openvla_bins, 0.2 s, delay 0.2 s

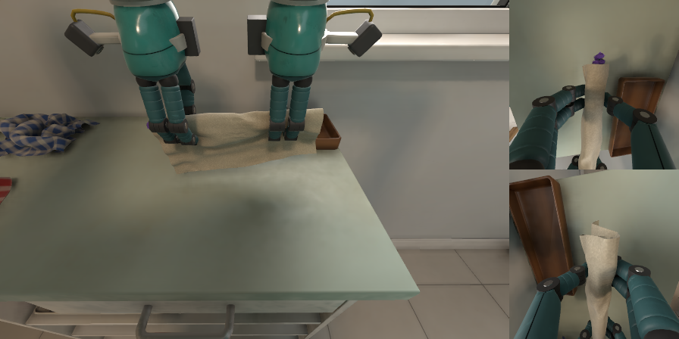R 39 -64 286, 0 61 80, -1 79 -61, 1, tips 0 -8 144, 12 9 145, -12 10 146. L -102 -63 287, -1 62 78, 1 -78 62, 15, tips 0 16 145, 12 -15 146, -12 -18 147. Base. Head 0 42. Camera 1049, 0 -74 -67

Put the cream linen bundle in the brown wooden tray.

128 128 128 128 128 128 1 128 128 128 128 128 128 128 128 128 128 128 128 128 128 128 1 128 128 128 128 128 128 128 128 128 128 125 128 128 128
